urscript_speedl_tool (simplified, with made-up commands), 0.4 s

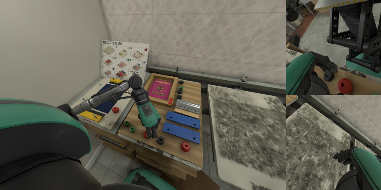R 509 330 88, 2 100 0, 50 -1 87, 96, tips 15 -12 123, 21 106 124, 4 106 125, -13 107 122, -28 104 102. L -1 417 195, 0 100 -1, -47 1 88, 44, tips 15 -17 125, 24 -76 125, 7 -76 125, -10 -40 66, -21 -39 60. Base. Head 30 38. Camera 1286, -3 71 71, 100 4 0

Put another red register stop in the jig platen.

right: speedl(in_tool([0.000, 0.000, 0.000, 0.00, 0.00, 0.00]), a=5)
right: rq_move(0)
right: set_thumb([0.000, 0.000, 0.000])
right: set_index([0.000, 0.000, 0.000])
right: set_middle([0.000, 0.000, 0.000])
right: set_ring([0.000, 0.000, 0.000])
right: set_little([0.000, 0.000, 0.000])
left: speedl(in_tool([0.001, 0.000, 0.007, 0.00, 0.00, 0.00]), a=5)
left: rq_move(139)
left: set_thumb([0.000, 0.000, 0.000])
left: set_index([0.000, 0.000, 0.000])
left: set_middle([0.000, 0.000, 0.000])
left: set_ring([0.000, 0.000, 0.000])
left: set_little([0.000, 0.000, 0.000])
set_base([0.000, 0.000, 0.000])
set_head([0.00, 0.00])
